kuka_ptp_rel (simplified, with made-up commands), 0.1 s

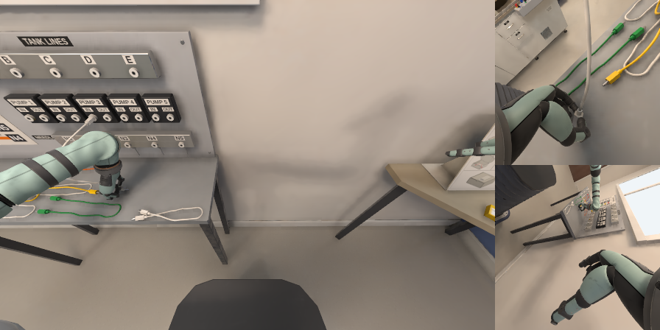R joints -19 81 59 112 149 -101 -35, 343 -443 1155, 45 -12 -89, 26 97 0, 60, tips 13 -11 103, 13 89 104, 5 36 63. L joints 47 73 -48 90 116 -121 -117, 454 457 876, 40 14 -90, 91 -16 38, 4, tips 15 -27 91, 15 -51 92, 5 -36 62. Torso joints 257. Base. Head 0 43. Camera 132 0 1380, 65 0 -76, 0 -100 0

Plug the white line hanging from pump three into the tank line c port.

R: GRIP(60.7)
L: GRIP(2.9)
